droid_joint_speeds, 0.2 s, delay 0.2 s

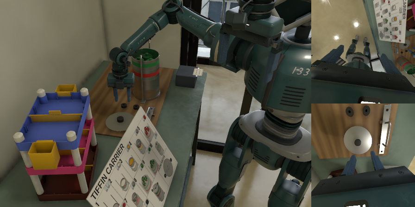R joints 37 102 -63 97 -82 63 -50, 298 -571 160, 1 1 -100, -72 69 0, 44. L joints 153 10 -111 77 -29 100 -120, 352 16 587, 0 0 -100, 0 -100 0, 110. Torso joints 499. Base. Camera 889 318 916, -53 -60 -60, -74 67 -1

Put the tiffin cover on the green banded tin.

[-0.11, -0.25, -0.08, -0.29, -0.07, -0.18, 0.02, 0.60, 0.00, 0.01, 0.00, 0.01, 0.00, 0.00, 0.00, 0.00, 0.000, 0.000, 0.000, 0.00]
